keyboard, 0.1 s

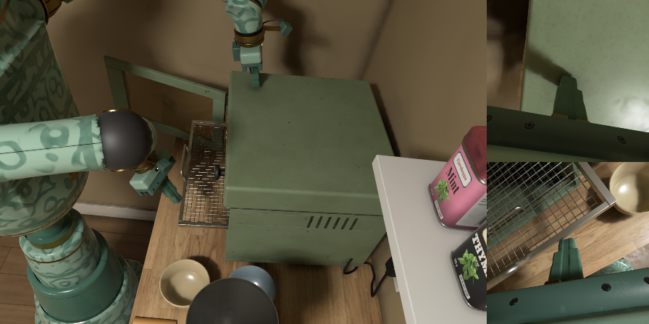R -104 792 553, 52 84 -16, -37 5 -93, 0. L 83 595 789, 21 98 1, -3 2 -100, 0. Camera 1854, 6 75 65, 100 -9 0

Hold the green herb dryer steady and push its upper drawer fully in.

R> d20 s1 k1 l3
